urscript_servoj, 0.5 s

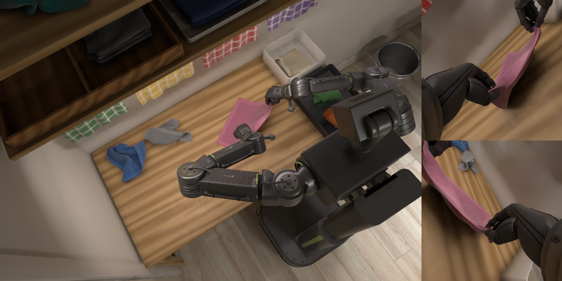R joints 45 37 -69 115 31 -64 39, 470 -35 930, 4 3 -100, 82 57 5, 0, tips 14 37 102, 19 50 107, 3 45 106, -11 39 103, -23 41 92. L joints 83 55 -119 139 18 -72 99, 396 153 944, 5 -1 -100, -99 9 -5, 3, tips 15 -33 103, 17 -49 105, 3 -49 104, -10 -44 102, -24 -45 91. Torso joints 802. Base. Camera -59 452 2288, 36 -11 -93, -52 -85 -10
servoj([0.7890, 0.6372, -1.2030, 2.0054, 0.5387, -1.1145, 0.6810]) # right
rq_move(255) # right
set_thumb([0.014, 0.037, 0.102]) # right
set_index([0.019, 0.050, 0.107]) # right
set_middle([0.003, 0.045, 0.106]) # right
set_ring([-0.011, 0.039, 0.103]) # right
set_little([-0.023, 0.041, 0.092]) # right
servoj([1.4499, 0.9552, -2.0798, 2.4217, 0.3077, -1.2647, 1.7236]) # left
rq_move(245) # left
set_thumb([0.015, -0.033, 0.103]) # left
set_index([0.017, -0.049, 0.105]) # left
set_middle([0.003, -0.049, 0.104]) # left
set_ring([-0.010, -0.044, 0.102]) # left
set_little([-0.024, -0.045, 0.091]) # left
set_torso([0.802])
set_base([0.000, 0.000, 0.0000])

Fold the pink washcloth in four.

servoj([0.9704, 0.6761, -1.2443, 2.2419, 0.5805, -1.4393, 1.0242]) # right
set_thumb([0.017, 0.062, 0.088]) # right
set_index([0.016, 0.027, 0.097]) # right
set_middle([0.004, 0.035, 0.100]) # right
set_ring([-0.011, 0.039, 0.102]) # right
set_little([-0.023, 0.040, 0.092]) # right
servoj([1.6385, 1.0212, -1.9851, 2.4766, 0.6018, -1.2444, 1.5616]) # left
rq_move(255) # left
set_thumb([0.014, -0.041, 0.099]) # left
set_index([0.017, -0.041, 0.102]) # left
set_middle([0.003, -0.047, 0.103]) # left
set_base([0.000, 0.000, -0.0001])
